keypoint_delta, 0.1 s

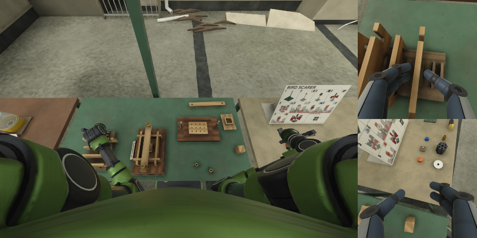R 559 632 205, 50 85 16, 31 0 -95, 50, tips 0 -34 146, 12 33 147, -12 33 147. L -532 796 278, -47 88 -9, -5 8 100, 26, tips 0 22 145, 12 -21 147, -12 -21 147. Base. Head 0 62. Camera 875, 0 88 47, 100 0 0

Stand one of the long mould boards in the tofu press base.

R500500500499500504502500496t500499500i500500500m500500500 L500509499500500496500501505t500500500i500500500m500500500 B500500500
